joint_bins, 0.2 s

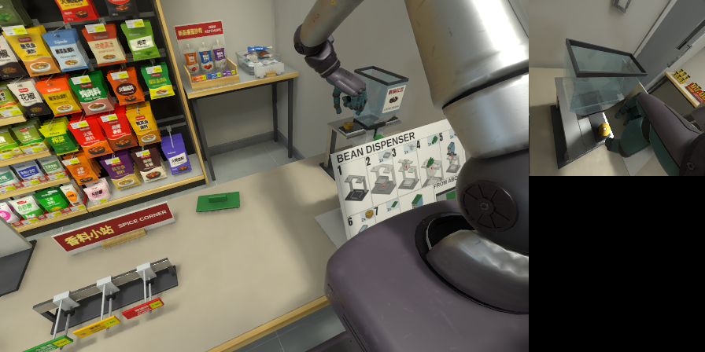R joints 6 48 -2 74 147 -81 -36, 555 -185 1084, 7 -13 -99, -73 -68 4, 25, tips 14 19 125, 16 74 125, 6 44 74, -10 40 66, -21 39 60. Torso joints 824. Base. Camera -7 296 1419, 73 -26 -63, -38 -92 -6

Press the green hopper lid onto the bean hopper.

125 124 129 135 124 134 129 66 128 128 128 128 128 128 128 128 128 128 128 128 128 128 128 128 128 128 128
